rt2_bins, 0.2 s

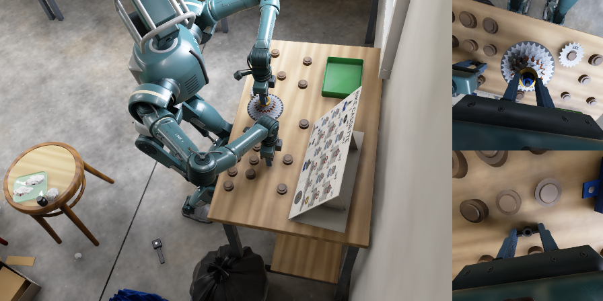R 432 -172 15, 0 0 -100, -4 100 0, 43. L 376 1 148, 1 0 -100, -3 100 0, 32. Base. Camera 691 -1012 1462, -25 48 -84, 95 27 -13

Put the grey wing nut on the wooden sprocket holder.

0 128 128 127 128 128 127 132 128 128 128 128 128 128 226 128 128 128
